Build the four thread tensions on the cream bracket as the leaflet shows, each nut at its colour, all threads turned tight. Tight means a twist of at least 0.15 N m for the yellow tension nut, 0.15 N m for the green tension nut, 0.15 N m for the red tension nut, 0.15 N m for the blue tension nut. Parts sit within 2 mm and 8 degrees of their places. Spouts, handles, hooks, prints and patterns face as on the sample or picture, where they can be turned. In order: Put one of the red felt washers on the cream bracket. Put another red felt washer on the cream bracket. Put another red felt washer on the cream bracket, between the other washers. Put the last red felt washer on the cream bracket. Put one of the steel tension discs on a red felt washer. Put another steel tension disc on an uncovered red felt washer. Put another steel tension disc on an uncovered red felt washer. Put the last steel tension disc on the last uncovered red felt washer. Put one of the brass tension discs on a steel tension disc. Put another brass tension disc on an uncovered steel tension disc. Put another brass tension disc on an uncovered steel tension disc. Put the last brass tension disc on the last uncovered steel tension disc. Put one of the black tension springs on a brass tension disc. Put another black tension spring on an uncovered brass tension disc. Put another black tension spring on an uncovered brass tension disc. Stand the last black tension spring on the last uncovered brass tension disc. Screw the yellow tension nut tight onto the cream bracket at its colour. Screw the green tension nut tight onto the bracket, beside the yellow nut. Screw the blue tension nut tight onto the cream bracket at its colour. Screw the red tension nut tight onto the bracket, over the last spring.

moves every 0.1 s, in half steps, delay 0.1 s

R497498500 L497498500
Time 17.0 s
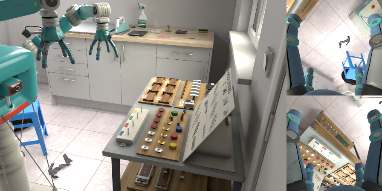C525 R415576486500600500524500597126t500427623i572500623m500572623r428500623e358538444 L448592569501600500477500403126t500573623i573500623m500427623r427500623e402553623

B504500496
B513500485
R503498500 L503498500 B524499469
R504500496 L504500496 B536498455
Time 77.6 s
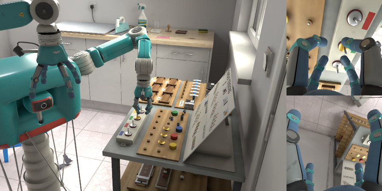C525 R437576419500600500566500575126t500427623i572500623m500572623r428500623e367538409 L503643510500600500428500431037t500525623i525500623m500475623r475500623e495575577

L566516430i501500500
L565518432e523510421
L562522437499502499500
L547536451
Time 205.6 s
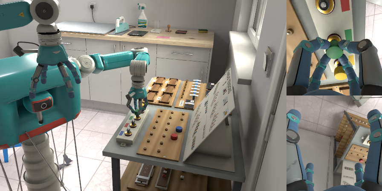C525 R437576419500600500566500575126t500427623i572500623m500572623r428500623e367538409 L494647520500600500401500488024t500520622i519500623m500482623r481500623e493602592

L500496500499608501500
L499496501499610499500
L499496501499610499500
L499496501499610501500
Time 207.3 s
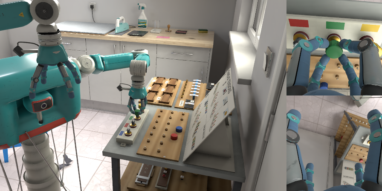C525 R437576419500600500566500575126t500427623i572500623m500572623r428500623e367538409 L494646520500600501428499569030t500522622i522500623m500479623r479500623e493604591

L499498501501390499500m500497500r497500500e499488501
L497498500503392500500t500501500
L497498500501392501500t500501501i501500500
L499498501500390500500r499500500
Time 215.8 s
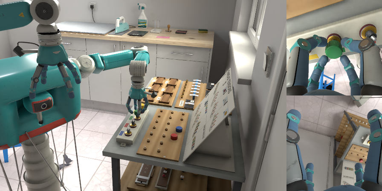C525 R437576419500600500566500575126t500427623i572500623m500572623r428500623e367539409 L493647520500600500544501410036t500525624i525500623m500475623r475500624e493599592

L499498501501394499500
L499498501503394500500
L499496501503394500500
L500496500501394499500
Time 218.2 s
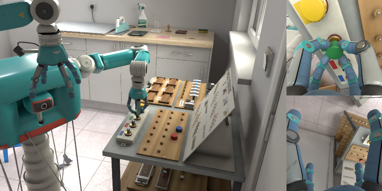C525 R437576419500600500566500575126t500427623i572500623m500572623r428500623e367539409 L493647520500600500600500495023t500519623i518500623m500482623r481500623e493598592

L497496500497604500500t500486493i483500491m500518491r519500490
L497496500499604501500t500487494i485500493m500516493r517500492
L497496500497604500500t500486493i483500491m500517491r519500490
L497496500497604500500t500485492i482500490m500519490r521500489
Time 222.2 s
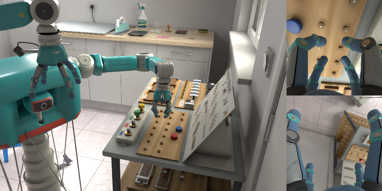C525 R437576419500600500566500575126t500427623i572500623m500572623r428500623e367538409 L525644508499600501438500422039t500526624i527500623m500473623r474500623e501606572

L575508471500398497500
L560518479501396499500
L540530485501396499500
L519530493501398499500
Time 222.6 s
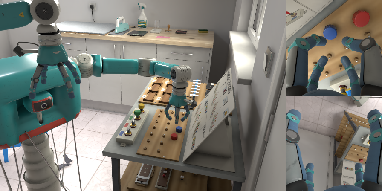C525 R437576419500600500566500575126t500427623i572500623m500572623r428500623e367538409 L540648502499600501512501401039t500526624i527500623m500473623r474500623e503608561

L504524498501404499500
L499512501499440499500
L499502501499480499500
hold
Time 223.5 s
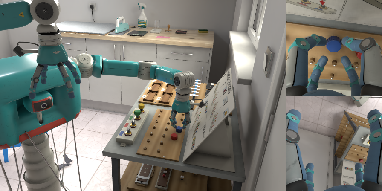C525 R437576419500600500566500575126t500427623i572500623m500572623r428500623e367538409 L542653501500600500562500422039t500526624i527500623m500473623r474500623e503611561

L496520502
L499516501
L500508500
hold
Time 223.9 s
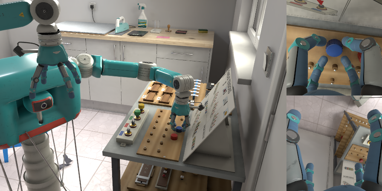C525 R437576419500600500566500575126t500427623i572500623m500572623r428500623e367538409 L542657501500600500562500422039t500526624i527500623m500473623r474500623e503613561

hold
hold
Lt500494500i495500500m500505500r504500500
hold
Lt500494499m500505499r504500500
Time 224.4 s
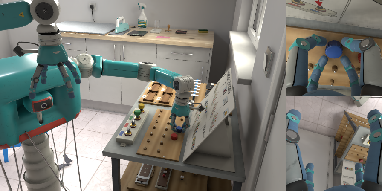C525 R437576419500600500566500575126t500427623i572500623m500572623r428500623e367538409 L542657501500600500562500422033t500522624i524500623m500476623r476500623e503613561

Lt500495499i495500500m500506499r504500500
Li495500500m500505500r504500500
L499496501r504500500
L499486501i498500499m500502499r502500499
L497474500500498500500t500495498i494500497m500507496r506500497
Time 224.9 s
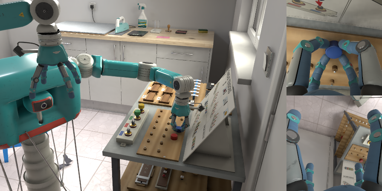C525 R437576419500600500566500575126t500427623i572500623m500572623r428500623e367538409 L542657501500600500562500422026t500519623i520500624m500479624r480500623e503612561

L497460500500488500500t500493497i491500495m500510495r508500496
L497450500500476500500i491500496
L487432496500470500500
L469420493500470500500e504446501
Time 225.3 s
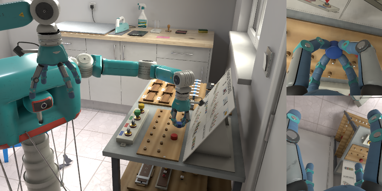C525 R437576419500600500566500575126t500427623i572500623m500572623r428500623e367538409 L541648501500600500571500430024t500518623i519500622m500480623r481500622e503608561

L443434486501470499500e501444511
L418460480501468501500e499468510
L405482476501468501500e496478513
L403494476500470500500e499486504
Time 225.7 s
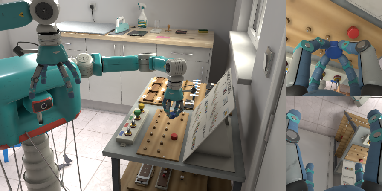C525 R437576419500600500566500575126t500427623i572500623m500572623r428500623e367538409 L527637497500600500586500449024t500518623i519500622m500480623r481500622e503599563

L401496475500470500500e500494500
L401498475500468503500
L404494472500468503500
L404496475500468500500
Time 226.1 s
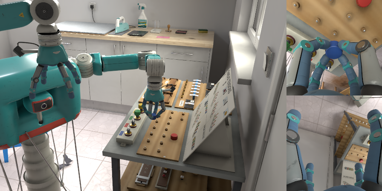C525 R437576419500600500566500575126t500427623i572500623m500572623r428500623e367539409 L506636491500600500595500470024t500518623i519500622m500480623r481500622e503598561

L413498477500468500500
L424498480501468501500
L443496486501468501500
L463496490500472500500
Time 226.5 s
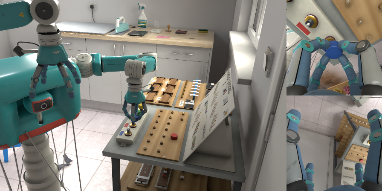C525 R437576419500600500566500575126t500427623i572500623m500572623r428500623e367539409 L488636486500600501600500493024t500518623i519500622m500480623r481500622e504598554

L481498497500482500500
hold
hold
hold
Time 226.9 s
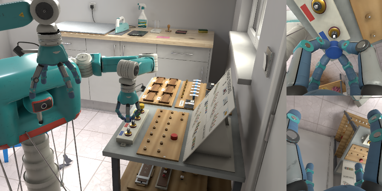C525 R437576419500600500566500575126t500427623i572500623m500572623r428500623e367539409 L485636486500600501600500504024t500518623i519500622m500480623r481500622e504598553

L500514503
L500530503
L500532503
L499524501
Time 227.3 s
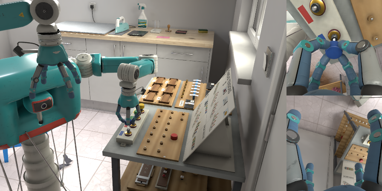C525 R437576419500600500566500575126t500427623i572500623m500572623r428500623e367539409 L485642486500600501600500504024t500518623i519500622m500480623r481500622e504601554

L499516501
L499510501i493500497r506500498
L499508501
L499508501
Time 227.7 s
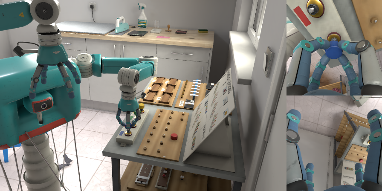C525 R437576419500600500566500575126t500427623i572500623m500572623r428500623e367539409 L485645486500600501600500504024t500518623i519500622m500480623r481500622e504603554

hold
hold
hold
L499496501499544501500
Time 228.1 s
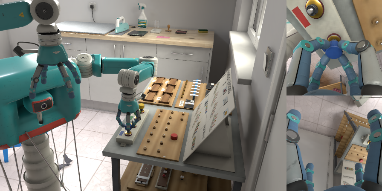C525 R437576419500600500566500575126t500427623i572500623m500572623r428500623e367539409 L485646486500600501600500504024t500518623i519500622m500480623r481500622e504603554

L499496501497590500500
L499498501497606500500
L499496501500606500500
L499496501500608500500i494500498m500508496r505500498
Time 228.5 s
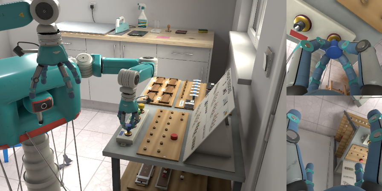C525 R437576419500600500566500575126t500427623i572500623m500572623r428500623e367539409 L485646486500600500577500436024t500518623i519500622m500480623r481500622e504604554

L499496501497608500500t500495498i496500499m499507497r503500499
L499496501497608500500
L499498501500608500500i495500498
L499498501500608500500t500494497i494500498m499508497r505500498
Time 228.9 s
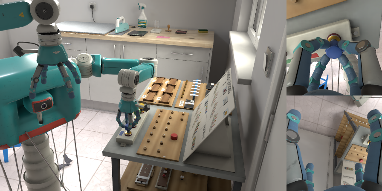C525 R437576419500600500566500575126t500427623i572500623m500572623r428500623e367539409 L485646486500600500506500400025t500519623i519500623m500480622r480500623e504605554

L499496501499606501500r506500498
L499496501497606500500
L499496501497608500500t500493497i493500497m499509496e500496506
L499496501497608500500m499509496
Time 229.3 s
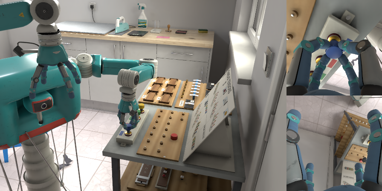C525 R437576419500600500566500575126t500427623i572500623m500572623r428500623e367539409 L485646486500600500432500426024t500519623i519500623m500481622r481500623e504605554

L499496501499608501500m499509496
L499496501500608500500m499509496
L500496500499606499500m499509496
L500496500497606500500
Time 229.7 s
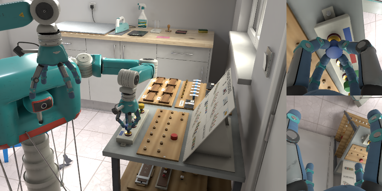C525 R437576419500600500566500575126t500427623i572500623m500572623r428500623e367538409 L485646486500600500400500498024t500519623i519500623m500481622r480500623e504606554

L499496501499608501500
L500496500499608501500
L500496500497608500500
L499496501497608500500
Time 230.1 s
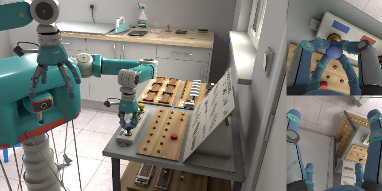C525 R437576419500600500566500575126t500427623i572500623m500572623r428500623e367538409 L485646486499600500430500571024t500519623i519500623m500481622r481500623e504607554

L500496500499608499500
L500496500500608500500
L500496500500600500500
L500496500499562501500
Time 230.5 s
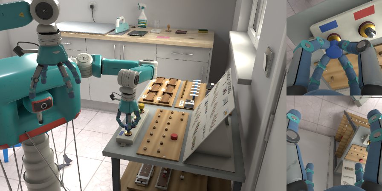C525 R437576419500600500566500575126t500427623i572500623m500572623r428500623e367538409 L485646486500600501501499600024t500519623i519500623m500481622r481500623e504607554

hold
L499496501499504499500
hold
Li493501497m499508497r506501498
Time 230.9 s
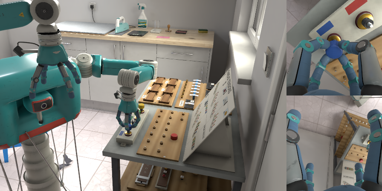C525 R437576419500600500566500575126t500427623i572500623m500572623r428500623e367538409 L485646486500600500511500599024t500518623i519500623m500481622r481500623e504607554

Lt500494497i494501497m499506497r504501498
Lt500498499i498500499m500502499r502500499
L500496500500492500500t500501500i501500500m500499500r499500500
L500496500500454500500t500502500i502500500m500498500r498500500
L497496500501414501500t500503500i503500500m500497500r496500500
L497496500501396501500t500503500i503500500m500497500
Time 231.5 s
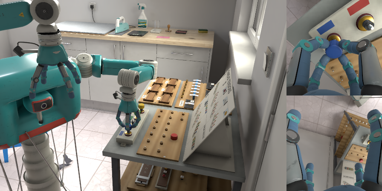C525 R437576419500600500566500575126t500427623i572500623m500572623r428500623e367538409 L485646486500600500487500599028t500521623i521500623m500479622r480500623e504607554

L499498501501392499500m500498500e500492500
L499498501501392499500t500503500i502500500r498500500
L499498501501392499500m500499500
L499498501501390501500i501500500
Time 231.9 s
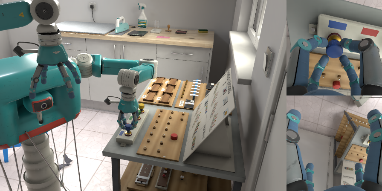C525 R437576419500600500566500575126t500427623i572500623m500572623r428500623e367538409 L485646486500600500419500559033t500524623i524500623m500477622r476500623e504606554

L499498501501390501500
L499498501501392499500m500499500
L499496501501392499500
L499496501501392499500
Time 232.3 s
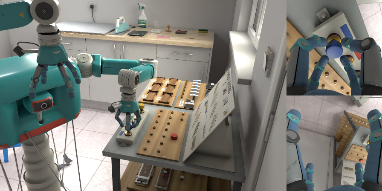C525 R437576419500600500566500575126t500427623i572500623m500572623r428500623e367538409 L485646486500600500402500481035t500525623i524500623m500476623r476500623e504606554

L500496500501390499500
L500498500501390499500
L499498501500392500500
L499498501500392500500
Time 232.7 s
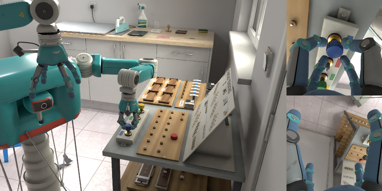C525 R437576419500600500566500575126t500427623i572500623m500572623r428500623e367538409 L485646486500600500447500415036t500525623i524500623m500475623r476500623e504605554

L497498500501392499500
L497496500503392500500
L499496501501390501500
L499498501501390499500
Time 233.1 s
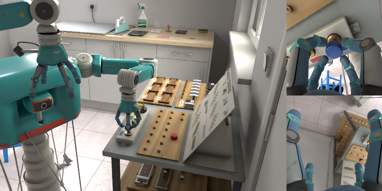C525 R437576419500600500566500575126t500427623i572500623m500572623r428500623e367538409 L485646486500600500526501403036t500525623i524500623m500475623r476500623e504605554

L499498501501392499500e500490500
L499498501501392499500
L499496501501390499500
L499496501500390500500
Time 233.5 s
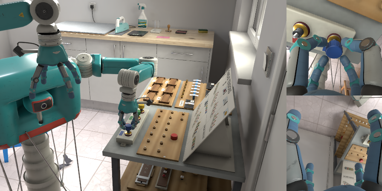C525 R437576419500600500566500575126t500427623i572500623m500572623r428500623e367539409 L485646486500600500588500453036t500525623i524500623m500475623r476500623e504603554

L499498501500392500500
L499498501503392500500
L500496500503392500500
L500496500500392500500
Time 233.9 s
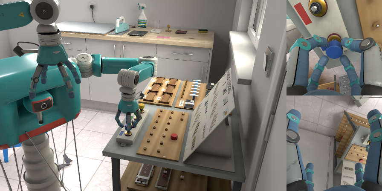C525 R437576419500600500566500575126t500427623i572500623m500572623r428500623e367539409 L485646486500600500595500532036t500525623i524500623m500475623r476500623e504603554

L499498501500398500500
L499498501500436500500
L499498501500478500500
L499496501500496500500
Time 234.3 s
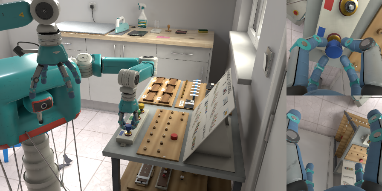C525 R437576419500600500566500575126t500427623i572500623m500572623r428500623e367539409 L485646486500600500561500579036t500525623i524500623m500475623r476500623e504603555

hold
hold
Lt500496500i496500500m500503500r503500500
hold
Lt500496500i495500500m500504500r504500500
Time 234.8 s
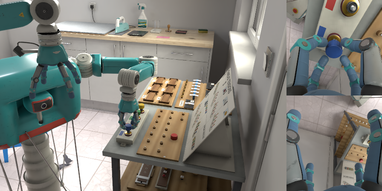C525 R437576419500600500566500575126t500427623i572500623m500572623r428500623e367539409 L485646486500600500560500580032t500522623i522500623m500477623r477500623e504603555

L497498500500508500500t500495500i495500500m500504500r504500500
L497498500500546500500
L499498501500586500500t500499500i499500500m500499500r499500500
L500498500499604499500t500497498i494500497m500504498r505500498
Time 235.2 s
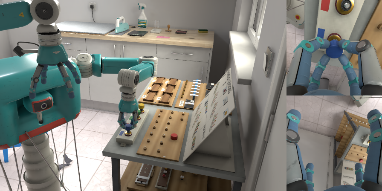C525 R437576419500600500566500575126t500427623i572500623m500572623r428500623e367539409 L485646486500600500583500556027t500520624i520500624m500479623r479500623e504603554

L500498500497608500500t500494497i490500495m500509496r510500496
L499498501499610501500t500495497i492500496m500507497r508500497
L499496501499610501500t500496498i494500497m500505498r505500498
L499496501499608499500m500504499
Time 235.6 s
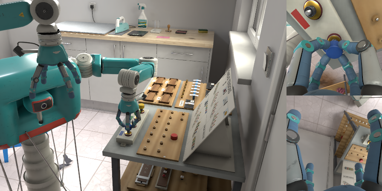C525 R437576419500600500566500575126t500427623i572500623m500572623r428500623e367539409 L485646486499600500597501477025t500519622i519500623m500480622r481500622e504604554

L499496501499608499500t500497499i494500498
L499496501497610500500e500496503
L499496501499610501500
L499496501500608500500
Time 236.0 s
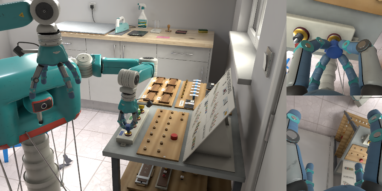C525 R437576419500600500567500575126t500427623i572500623m500572623r428500623e367539409 L485646486500600500550500413025t500519623i519500623m500480622r480500622e504604554

L499496501497608500500
L499496501497608500500
L499496501497610500500
L499496501500610500500
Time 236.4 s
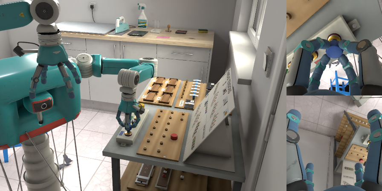C525 R437576419500600500566500575126t500427623i572500623m500572623r428500623e367539409 L485646486500600500471500404025t500519623i519500623m500481622r480500622e504605554

L499496501500608500500
L499496501499608501500
L499496501497610500500
L499496501497610500500
